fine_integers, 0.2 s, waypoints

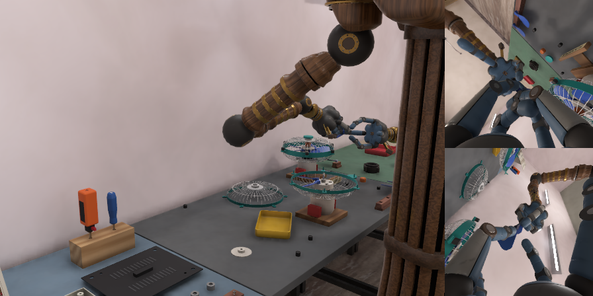R 540 -252 267, 11 99 12, 14 -14 98, 24, tips 0 -22 179, 146 0 157, 0 22 179, -146 0 158. L 538 -194 276, 4 -87 -48, -14 48 -87, 0, tips 0 -20 147, 12 -1 179, 0 22 112, -15 0 180. Base. Camera -850 1142 653, 86 -45 -24, -47 -88 0
53989,-25164,26655,-2816,-20414,-23261,2420,0,-2154,17894,14553,6,15739,-33,2226,17867,-14575,-14,15781,53835,-19361,27611,2225,-26630,15725,0,0,-1993,14663,1193,-110,17864,23,2245,11184,-1523,38,17960,0,0,0

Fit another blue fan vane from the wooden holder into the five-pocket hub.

53956,-23992,26685,-3644,-20130,-23358,2438,0,-2153,17898,14558,7,15733,-33,2259,17911,-14575,-14,15823,53832,-19342,27618,2226,-26637,15730,0,0,-3069,13188,520,-95,17504,23,2573,11308,-884,12,17634,15,-6,-4
